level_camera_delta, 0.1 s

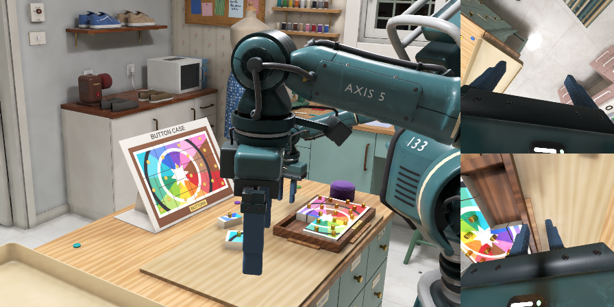R 190 621 1548, 0 100 0, -86 0 51, 30. L 39 279 565, 0 100 0, -14 0 -99, 110. Base. Camera 1569, 1 30 96, 100 -2 0

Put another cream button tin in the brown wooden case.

R438499483500500500500 L500500500 B500500500
